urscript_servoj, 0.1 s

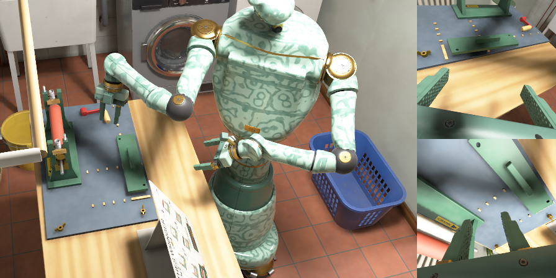R joints 79 -7 92 124 -14 -127 -70, 308 -504 199, 32 -1 -95, -3 100 -2, 44. L joints 63 21 -91 109 70 -36 8, 330 -137 173, 0 -85 -53, -100 -1 1, 110. Torso joints 439. Base. Camera 1549 125 1532, -69 -14 -71, -29 95 9
servoj([1.3797, -0.1287, 1.6103, 2.1605, -0.2433, -2.2133, -1.2300]) # right
rq_move(153) # right
servoj([1.0972, 0.3669, -1.5864, 1.9104, 1.2246, -0.6227, 0.1381]) # left
rq_move(0) # left
set_torso([0.439])
set_base([0.000, 0.000, 0.0000])

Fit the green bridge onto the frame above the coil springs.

servoj([1.3588, -0.2288, 1.6674, 2.1948, -0.1604, -2.2927, -1.3874]) # right
